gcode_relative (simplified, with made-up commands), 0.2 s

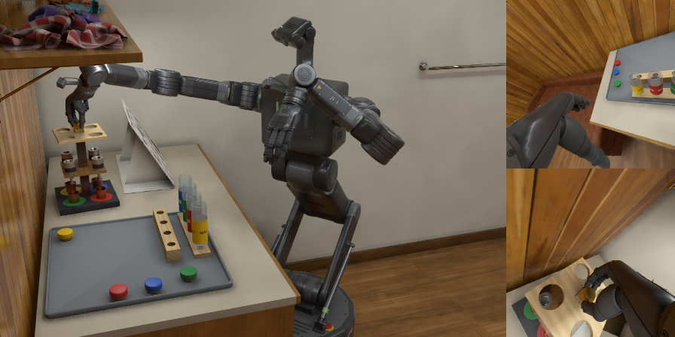R 557 -589 1109, 0 0 -100, -22 -98 0, 22, tips 14 28 125, 24 64 125, 6 65 125, -10 41 57, -22 41 52. L 500 149 1134, -1 0 -100, -100 0 1, 96, tips 15 12 123, 21 -106 124, 4 -106 125, -13 -107 122, -28 -104 102. Base. Camera 1766 796 1665, -80 -46 -38, -50 86 1

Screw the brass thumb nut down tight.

T1 G91 G1 X-0.5 Y0.0 Z0.1 A0.0 B0.0 C-0.7 S7.1
T1 M100 (ring) -0.1 1.1 -1.0
